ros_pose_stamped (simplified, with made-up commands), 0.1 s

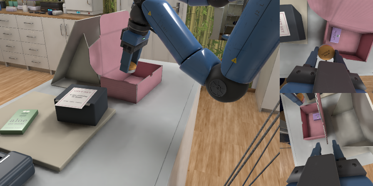R 689 -42 210, -13 52 -85, 97 24 0, 40. L 509 204 136, 28 2 -96, 24 -97 5, 52. Base. Camera 19 720 381, 58 -68 -44, -75 -66 3
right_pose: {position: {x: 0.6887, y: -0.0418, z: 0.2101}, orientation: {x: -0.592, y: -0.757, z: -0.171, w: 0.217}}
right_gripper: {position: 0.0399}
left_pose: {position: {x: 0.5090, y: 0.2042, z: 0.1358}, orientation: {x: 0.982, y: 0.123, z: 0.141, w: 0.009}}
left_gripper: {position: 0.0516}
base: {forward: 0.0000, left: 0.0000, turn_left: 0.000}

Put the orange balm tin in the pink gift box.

right_pose: {position: {x: 0.6884, y: -0.0419, z: 0.2103}, orientation: {x: -0.592, y: -0.757, z: -0.172, w: 0.217}}
left_pose: {position: {x: 0.5203, y: 0.1482, z: 0.1236}, orientation: {x: 0.986, y: 0.121, z: 0.113, w: 0.020}}
left_gripper: {position: 0.0400}
base: {forward: 0.0001, left: 0.0001, turn_left: 0.000}
